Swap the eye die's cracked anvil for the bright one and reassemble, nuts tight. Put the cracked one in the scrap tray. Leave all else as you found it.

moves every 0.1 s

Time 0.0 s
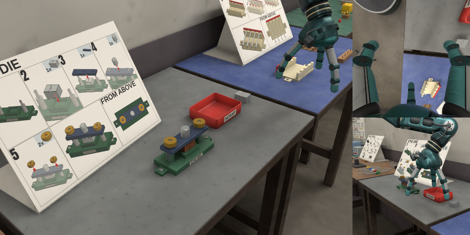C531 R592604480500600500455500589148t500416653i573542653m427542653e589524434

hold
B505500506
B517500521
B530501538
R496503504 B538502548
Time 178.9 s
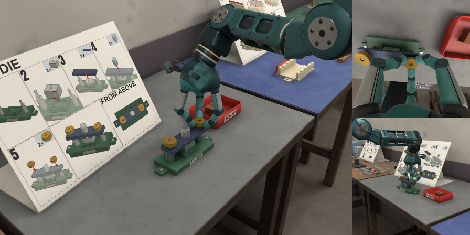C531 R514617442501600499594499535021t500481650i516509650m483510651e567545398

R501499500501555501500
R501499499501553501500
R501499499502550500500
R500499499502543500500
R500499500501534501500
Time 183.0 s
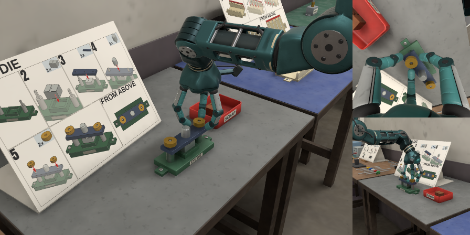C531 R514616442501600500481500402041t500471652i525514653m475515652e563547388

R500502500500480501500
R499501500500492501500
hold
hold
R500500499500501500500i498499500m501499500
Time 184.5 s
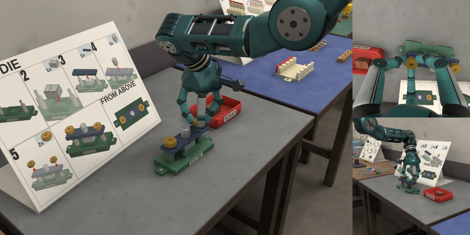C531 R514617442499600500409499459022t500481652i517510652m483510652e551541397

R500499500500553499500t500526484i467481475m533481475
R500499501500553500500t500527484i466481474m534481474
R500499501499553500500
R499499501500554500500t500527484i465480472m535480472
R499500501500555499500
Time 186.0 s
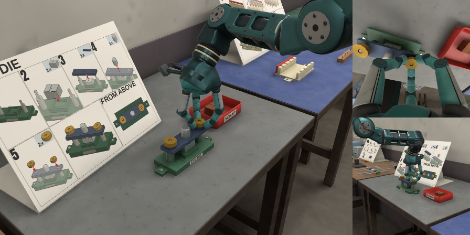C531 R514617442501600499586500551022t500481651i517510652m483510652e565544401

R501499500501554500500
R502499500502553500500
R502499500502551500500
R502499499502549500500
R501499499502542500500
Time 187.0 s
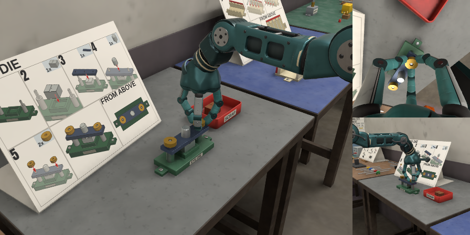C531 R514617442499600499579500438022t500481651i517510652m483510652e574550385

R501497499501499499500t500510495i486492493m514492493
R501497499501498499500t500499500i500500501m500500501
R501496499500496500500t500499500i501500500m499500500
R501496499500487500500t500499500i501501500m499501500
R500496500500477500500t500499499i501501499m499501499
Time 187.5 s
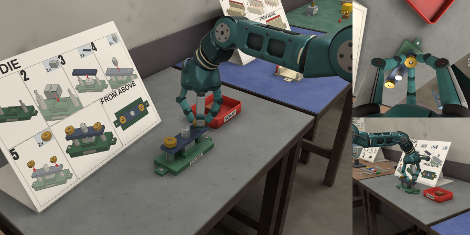C531 R514616442500600500587500451028t500477652i519511653m481511652e574550385

R500497501500465500500t500497499i504502499m496502499
R500498501500456500500t500493500i507504499m494503500
R500498501500451500500t500492500
R500498501500449500500t500496501
R500499501500449500500i501501500m498501500
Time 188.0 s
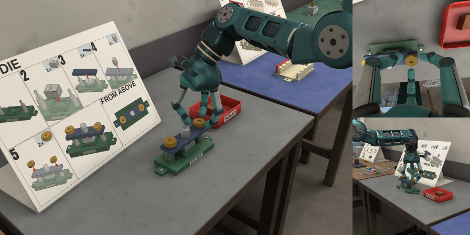C531 R514615442501600501594499534042t500470652i526515652m476514652e570547393

R500500501499449500500
R500500501499449500500
R500500501499449500500i500500501
R500500501500449499500
R499499501500448499500
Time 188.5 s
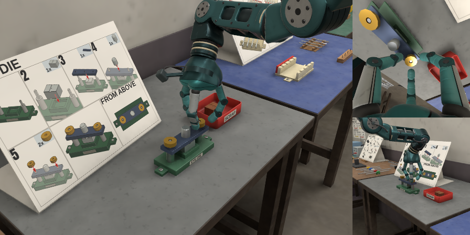C531 R514615442500600501526499597042t500470653i526515653m475515652e559539408

R499500500500449500500
R500500500500449500500
R500500499500449499500
R499499499500449499500
R500500500500449499500
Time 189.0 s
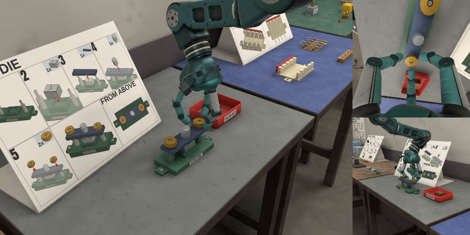C531 R514615442500600500435500576042t500470653i526515653m475515652e546531413

R500500500500449499500
R499501500500449500500
R499502500500449500500
R500502499500449500500
R501502498500448500500
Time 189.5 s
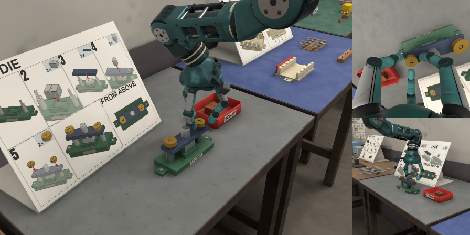C531 R514616442500600499401500490042t500470653i525514653m475515652e545534404

R501503499501448500500
R500502499501450500500
R500502499501457500500
R500502499501467500500
R500502500500482500500
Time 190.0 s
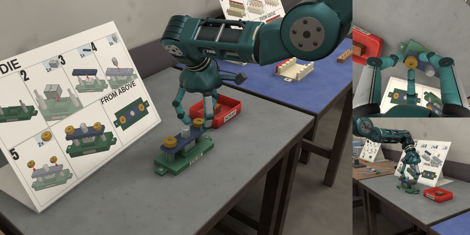C531 R514617442501600500436500423042t500470653i526515653m475515652e555543393

R500501500500494501500
hold
hold
Rt500502500i497499500m501499500
R500500500500501500500t500508500i493496500m506496500
R500500500500502500500t500507500i495497499m505497500
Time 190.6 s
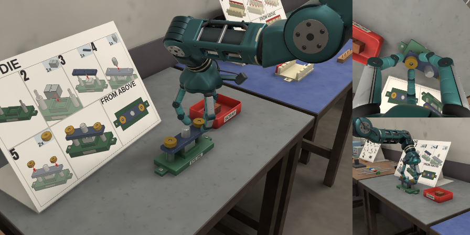C531 R514617442500600500437500422038t500473653i523514653m476514652e556544392

R500500501500505500500t500510496i487493494m512493495
R500500500500514500500t500502500i498499500m501499500
R500500500500525500500t500501501i502501501m500500501
R500500500500537500500t500512495i485492493m515491493
R500500500500546500500t500526486i469482478m531482479
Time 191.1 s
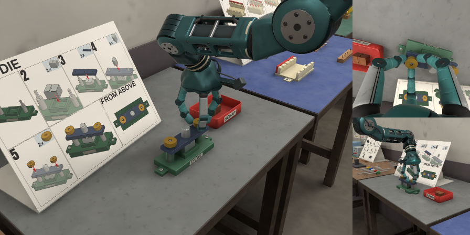C531 R514617442499600500414500450026t500479652i519511652m481511652e551541397

R500500500499550500500t500533477i460477465m539477465
R500499501499551500500t500532479i462478467m538478467
R500499500500552500500
R499499501500552500500t500530480
R499500501500553499500m538478467
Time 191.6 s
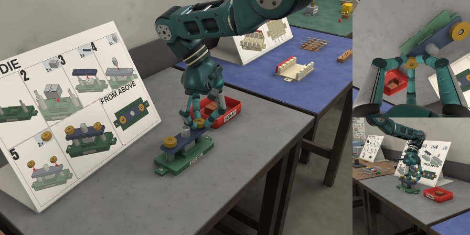C531 R514617442498600500409499541022t500482650i517510651m483510651e543531410

R499499501500552498500
R499498501500551499500
R500499501500551500500
R500499501501551501500
R500499501501551500500
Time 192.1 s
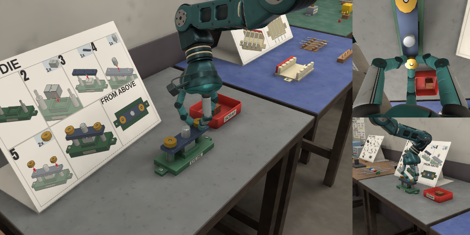C531 R514617442500600500482500598022t500482651i517510651m483510651e550533413

R501499501500552500500
R501499501500552501500
R501499501501551501500
R501499501501551501500
R501499501501551500500
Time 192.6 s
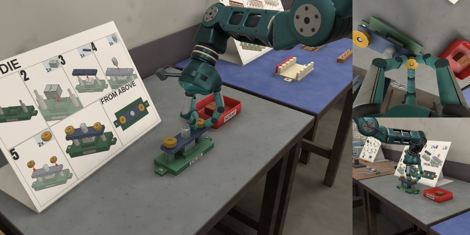C531 R514617442500600499571500570022t500482651i517510651m483510651e564543403

R501499501501551500500
R501499501501551500500
R502499500502551500500
R502499500502547500500
R502499500502541500500
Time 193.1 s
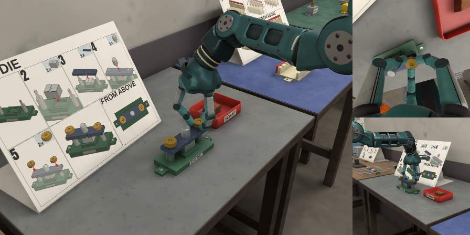C531 R514617442501600499599499485022t500482651i517510651m483510651e572549389

R501499500501535500500
R501499500501529500500
R501499500502522500500t500529481i462479467m538479467
R501499500502515500500
R501499500501509500500
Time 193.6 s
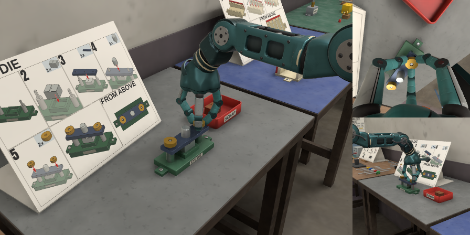C531 R514618442500600499581500441021t500482650i517510651m483510651e574549385

hold
hold
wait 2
R501498500
R502498500i462479467m538479467
Ri462479467m538480467
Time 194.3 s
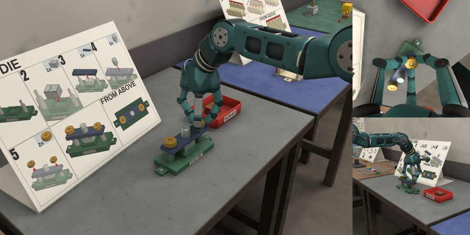C531 R514617442500600500580500439021t500482650i517510651m483510651e574550384

Ri462479467m538480467
Ri462479467m538480467
Ri462479467m538480467
Rt500516492i478488487m522488487
R502497500500501500500t500501500i499500500m501500500
R502496500500500500500t500499500i501500500m499500500
R501496500500499500500t500499500i501501500m499501500
R501497500500493499500t500500499i501501499m499500499
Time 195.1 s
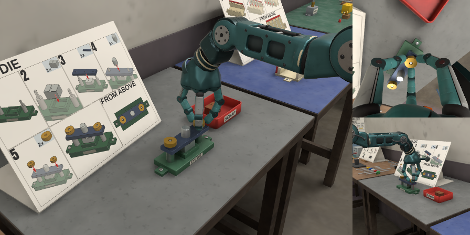C531 R514616442500600500581500441027t500478652i519511651m481511652e574550384

R501499500500483500500t500499499i502501500m499501500
R500501500500478500500t500495499i505503500m495503500
R500502500500479500500t500493500i505503501m494504501
R500501500500486500500t500494501i505503501
R500500500500494501500t500497501
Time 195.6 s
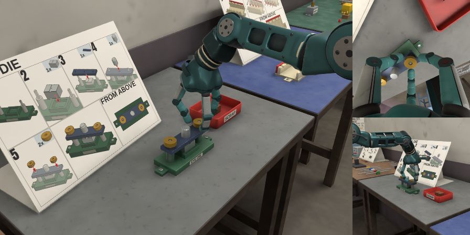C531 R514617442500600500595500470040t500471652i524514652m475514652e573549387

hold
R500500500500500500500
hold
Rt500504500i496498500m504498500
R500500500500501500500t500510500i491495500m509495500
R500500500500502500500t500511500m510494500
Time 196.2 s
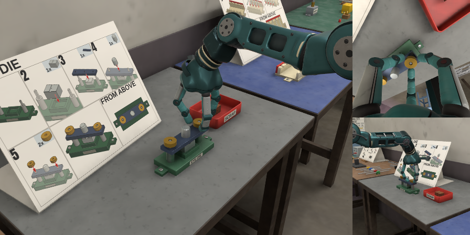C531 R514617442500600500595500469031t500476652i520512652m479512652e573549387

R500500500500502500500t500508497i489494495m511494495
R500500500500508500500t500519490i476486485m524486485
R501500500500519500500t500530480i464479470m536479469
R500499500500524500500t500532479i463479468m538478467
R499499500500520500500i464479469
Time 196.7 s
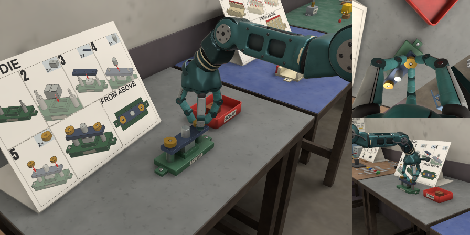C531 R514617442500600500584500445022t500480650i516509650m483510651e574550385

R500499500500513500500m537478468
Rt500530481
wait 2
Rt500516492i480488487m521488487
R500498499t500499500i499500500m501500500
Ri501500500m499500500
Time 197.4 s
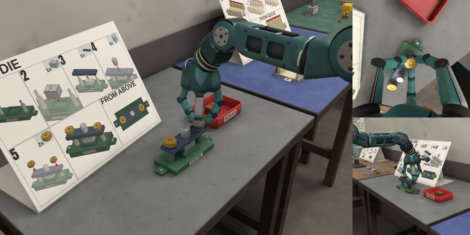C531 R514617442500600500580500440023t500479650i517510651m482510651e574550384

Rt500499500i501500500m499501500
Rt500499499i501500499m499501499
R500499500t500498499i501501499m498501499
R500497500t500490500i510506500m491505500
R501494500500499500500t500489502i512507501m491505502
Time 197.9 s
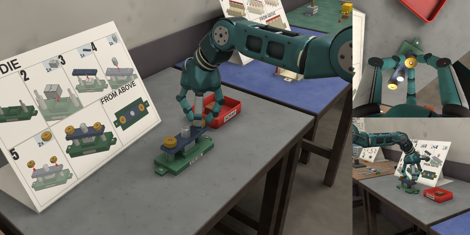C531 R514616442500600500579500439032t500475650i520512651m479512651e574550384

R501486500500496500500t500492502i509505502
R501476499500493500500m496502501
R504466497500490500500t500499501
R508459493500488500500
R512457489500487499500
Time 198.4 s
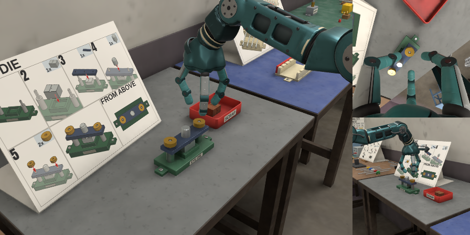C531 R516601440499600500587501451051t500466653i529517653m471517652e576550383

R514460486500487499500
R512467488499489500500
R510476491499492500500
R505488495499495499500
hold
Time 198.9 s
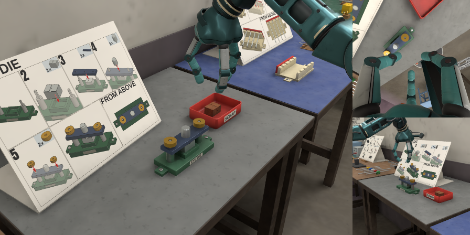C531 R522586435500600501595500467051t500466653i529517653m471517652e578550381

hold
R500500500
hold
hold
hold
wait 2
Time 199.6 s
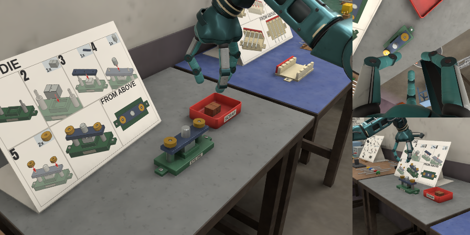C531 R522586435500600500595500468051t500466653i529517653m471517652e578550381

R499501501
hold
R499500500
hold
hold
